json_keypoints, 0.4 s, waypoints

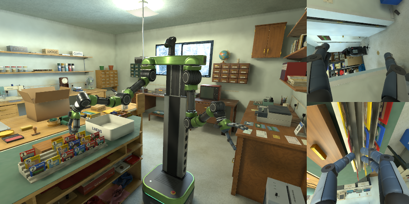R 825 -303 151, 31 8 -95, -2 100 8, 13, tips 0 -15 145, 12 14 147, -12 14 147. L 369 637 196, 54 78 -31, -18 -25 -95, 126, tips 0 75 145, 12 -74 147, -12 -74 147. Base. Camera 1336 721 587, -80 -56 -22, -58 82 1
{"right": {"points": [787.6, -312.8, 264.8, 825.2, -319.1, 149.8, 824.6, -286.5, 152.5], "thumb": [0.0, -15.4, 145.1], "index": [11.5, 14.3, 146.8], "middle": [-11.5, 14.4, 146.9]}, "left": {"points": [303.7, 543.6, 232.9, 356.1, 618.6, 126.3, 382.1, 655.7, 265.2], "thumb": [0.0, 75.2, 145.4], "index": [11.5, -74.1, 146.5], "middle": [-11.5, -74.1, 146.5]}, "base": [0.0, 0.0, 0.000]}

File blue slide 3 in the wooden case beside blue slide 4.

{"right": {"points": [794.0, -228.5, 243.5, 833.0, -234.3, 128.9, 832.4, -201.3, 131.8], "thumb": [0.0, -15.3, 145.1], "index": [11.5, 14.4, 146.7], "middle": [-11.5, 14.0, 146.9]}, "left": {"points": [303.3, 543.9, 234.6, 354.5, 618.2, 126.9, 382.4, 655.9, 265.2]}, "base": [0.8, 0.0, 0.000]}
